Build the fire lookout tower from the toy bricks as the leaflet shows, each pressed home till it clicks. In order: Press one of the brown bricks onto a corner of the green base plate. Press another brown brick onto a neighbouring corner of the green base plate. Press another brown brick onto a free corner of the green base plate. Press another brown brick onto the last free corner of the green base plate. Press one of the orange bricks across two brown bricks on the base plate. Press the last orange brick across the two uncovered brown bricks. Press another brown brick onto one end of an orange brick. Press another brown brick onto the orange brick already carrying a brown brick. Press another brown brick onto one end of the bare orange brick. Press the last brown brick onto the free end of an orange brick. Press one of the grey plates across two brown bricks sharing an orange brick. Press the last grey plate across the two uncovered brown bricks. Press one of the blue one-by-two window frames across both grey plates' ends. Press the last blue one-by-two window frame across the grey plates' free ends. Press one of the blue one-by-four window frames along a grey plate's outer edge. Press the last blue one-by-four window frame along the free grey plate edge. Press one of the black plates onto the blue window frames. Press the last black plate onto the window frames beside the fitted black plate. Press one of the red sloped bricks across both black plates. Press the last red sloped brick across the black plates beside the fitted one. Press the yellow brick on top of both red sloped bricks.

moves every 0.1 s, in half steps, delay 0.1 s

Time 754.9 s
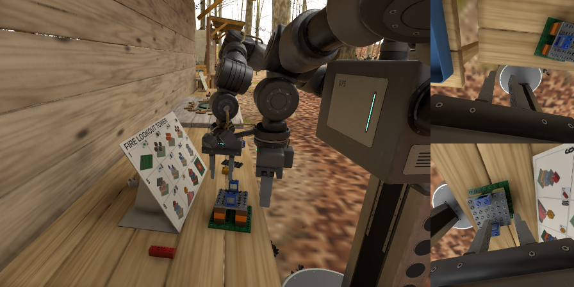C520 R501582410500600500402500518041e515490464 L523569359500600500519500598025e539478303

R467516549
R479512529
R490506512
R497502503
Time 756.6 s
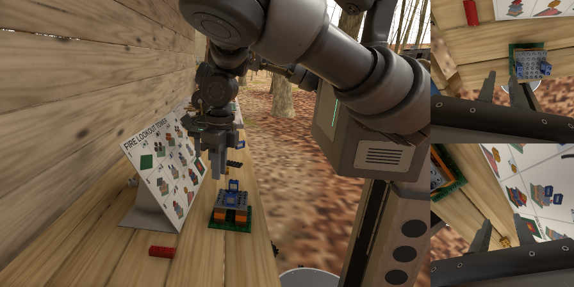C520 R488585456500600500411500545041e519492500 L498569390500600500546500589025e501478330

B527498421
B528498421
R502500500 B528498418
B528498419
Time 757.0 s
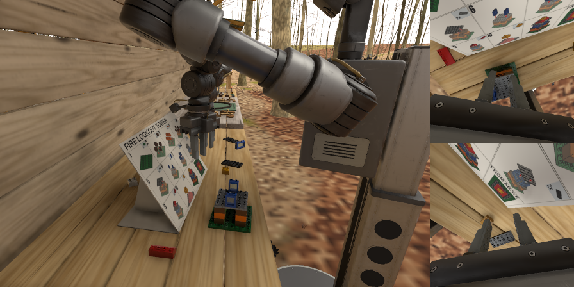C520 R490585489500600500424500565041e531492524 L484569423500600500566500575025e472478362

B527498421
B526498424
B524498428
B523498433
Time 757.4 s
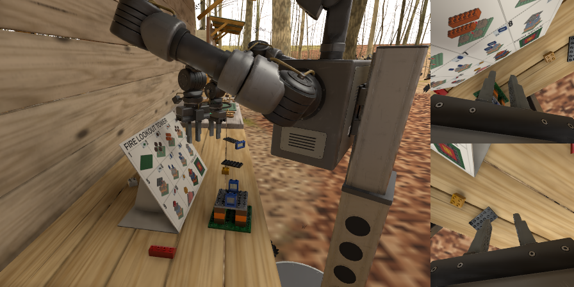C520 R500585520500600500442500581041e548492544 L478569457500600500582500557025e453478401

B521498439
B518498448
R499500498 L499500498 B516499455
B513499464
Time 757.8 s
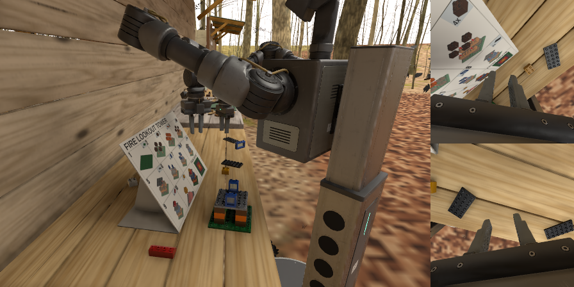C520 R512585540500600500457500590041e564492556 L479569482500600500591500542025e444478434

L499500496 B510499471
B506499481
R500498497 B503499490
R499498496 L500498497500498500500
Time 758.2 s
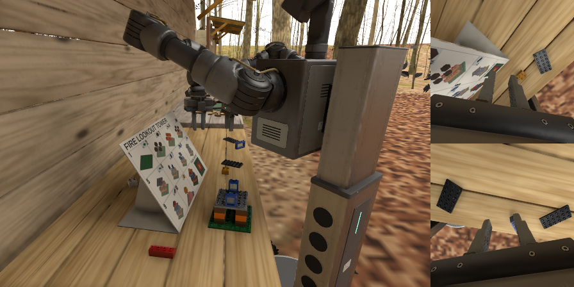C520 R517585548500600500464500593041e572492561 L481569493500600500594500535025e442479450

R497498497500498500500
R499498499
L500500500
hold
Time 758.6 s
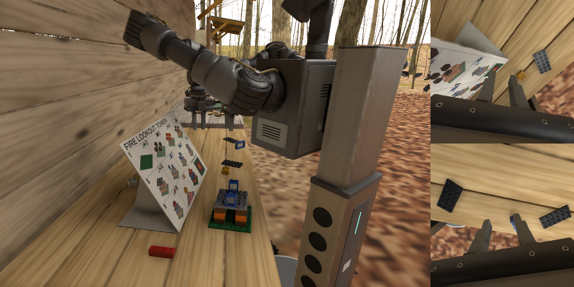C520 R517585548500600500463500593041e572492561 L481569492500600500594500535025e442479450

hold
hold
R516508512500490500493 L498482515500498500540 B500500500
R535518530500482500500 L495466537500496500540
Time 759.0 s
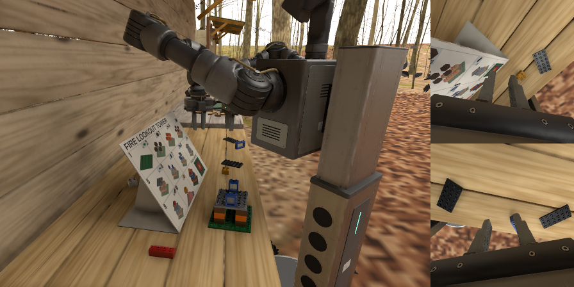C520 R517585548500600500463500593041e573492561 L481569493500600500594500535025e442479450

R554532545500478500500 L487470569500496500540
R564540553500476500500 L474488591500496500540e536480543
R561546550500476500500 L454506595500496500540e534490547
R550546544500478500500 L435512589501496501500e525504542
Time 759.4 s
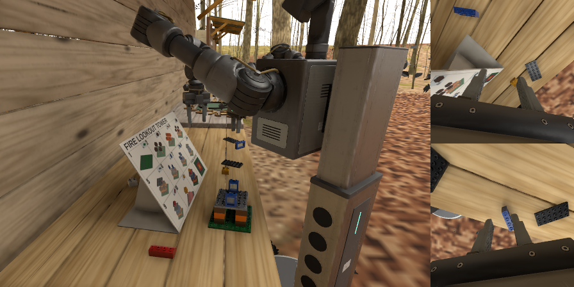C520 R528591557500600500449500586034e581494567 L477564507501600500592500538063e446475455

R534544526500482500500 L417516569501496501500
R519538515500486500500 L402518553501496501500
R508522506 L395518530501496501500
L393522510500496500500
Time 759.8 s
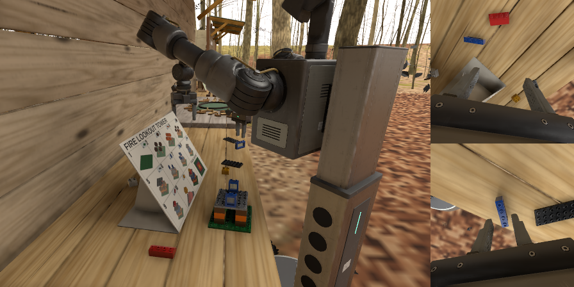C520 R534600563500600500439500579034e587499571 L460567520500600500591500541081e449478462

R500500500 L400534485501496501500
L412552469501494501500
L435578467
L459594475500496500500
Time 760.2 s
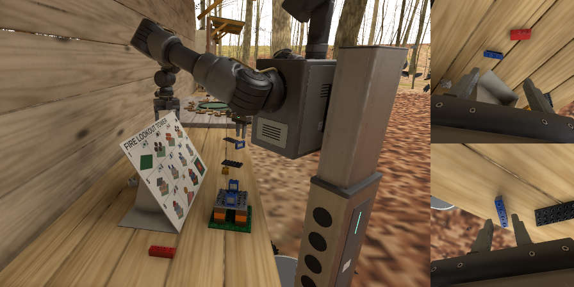C520 R535600563500600500439500579034e587500572 L441575517500600500590500544081e444484459

R500500500 L479600486500496500500
L490594492501496501500e480570502
L496576496501496501500
L499556499
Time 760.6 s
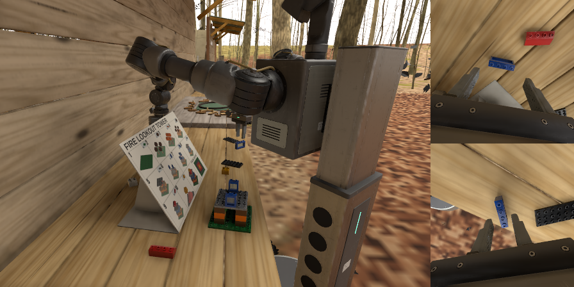C520 R535600563500600500439500579034e587500572 L437595515500600500589500546081e439497459

L499530499
hold
hold
hold
hold
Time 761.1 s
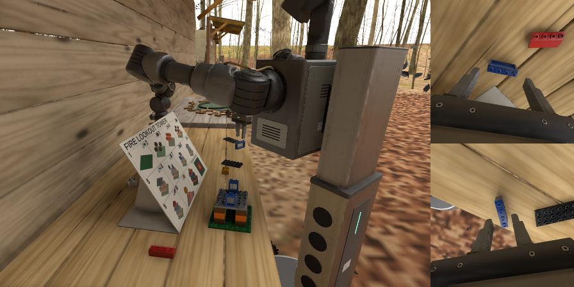C520 R535600563500600500439500579034e587500572 L437600514500600500588500547081e438503459

R500522500 L500520503500498500500
R501542499 L500542503
R503556500500498500500 L501556501
R500554500 L501554501
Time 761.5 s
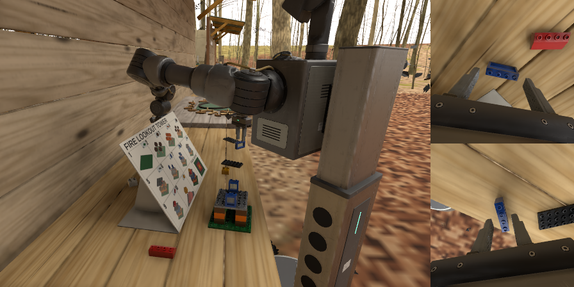C520 R535606562500600500439500579034e586503572 L437606515500600500588500548081e438505460

R500544500 L501544499e497540503
R501532499 L500532500e496534498
R500516500 L500516500e496518498
R500506500 Le501510501
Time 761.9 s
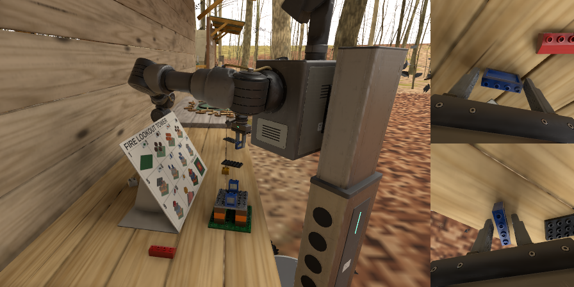C520 R535614562500600500438500579034e585509572 L437614515500600500588500548081e438513461

hold
hold
hold
hold
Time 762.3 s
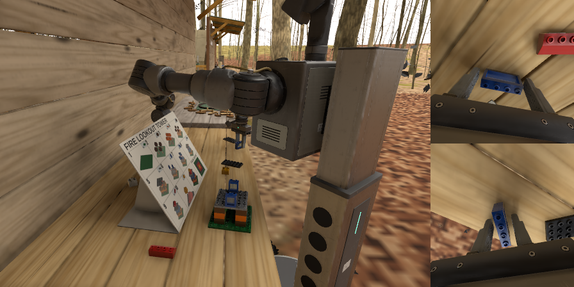C520 R535614563500600500438500579034e585510572 L437614515500600500588500548081e438514461

R500500500500500500466 L499500499500500500460
L500500500500500500460
L500500500500500500460
L500500500500500500460
L500500500500500500460
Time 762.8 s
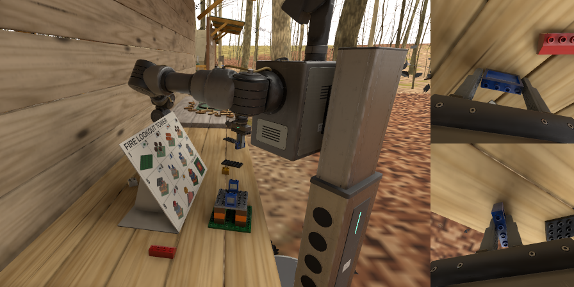C520 R535614563500600500438500579015e585510572 L437614515500600500588500548063e438514461

L501500499500500500490
R500496500 L501496501500500500490
R499478499 L504474507500500500490
R494454497 L512452519
R488430492 L535444544
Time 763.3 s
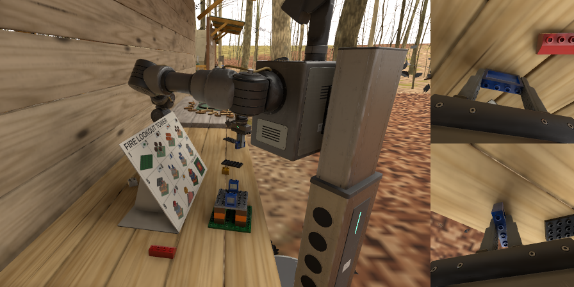C520 R535613562500600500438500579015e585509572 L437613515500600500588500548063e438513461

R482418486 L556450565
R475410485 L574452570
R475410485 L589454560
R477416483 L597454542
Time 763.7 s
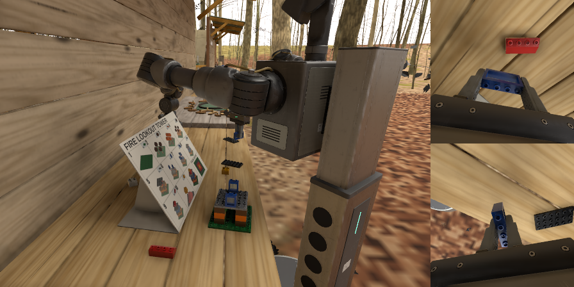C520 R531597560500600500438500579015e585499570 L447602527500600500588500548063e445507470

R477424483 L602450529
R482440489 L604450514
R488456492500502500500 L606450501e532458520
R493476495 L606452486e530446513
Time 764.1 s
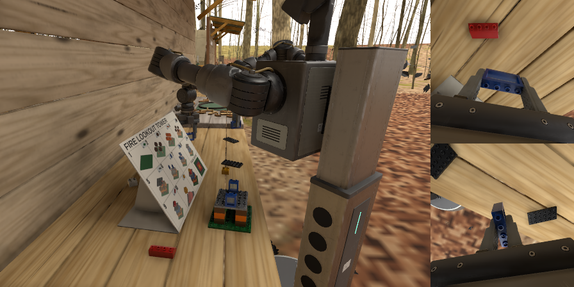C520 R527582557500600500438500579015e583489566 L467592533500600500588500548063e452502477

L602454470e528444507
L593458457
L581464449
L561474451
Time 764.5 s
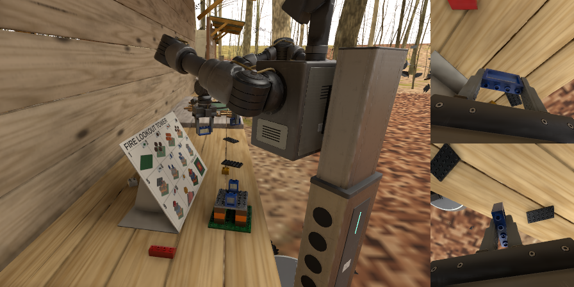C520 R526579557500600500439500579015e583487565 L488583528499600500588500548063e458492479

L542482460
L521490476
hold
hold
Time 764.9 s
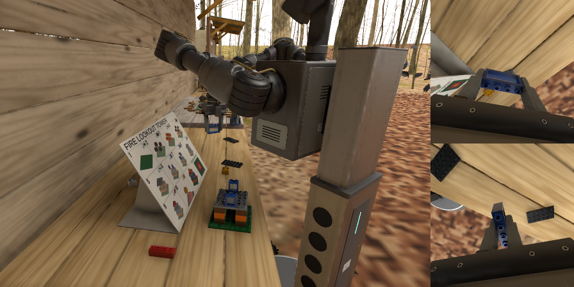C520 R526579557500600500439500579015e583487565 L497579520500600500588500548063e458489478

hold
B499500502
B496500509
B492500520
